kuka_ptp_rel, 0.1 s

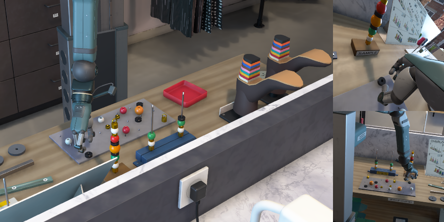R joints 34 91 74 -23 14, 555 -313 29, 10 11 -99, 70 -72 0, 20, tips 17 22 107, 17 71 108, 6 44 75. Torso joints 936. Base. Camera 1838 -828 1048, -72 44 -54, 50 86 4

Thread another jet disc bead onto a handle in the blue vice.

PTP_REL {A1 -0.14, A2 1.92, A3 -2.72, A4 0.85, A5 -0.28}
GRIP(19.8)
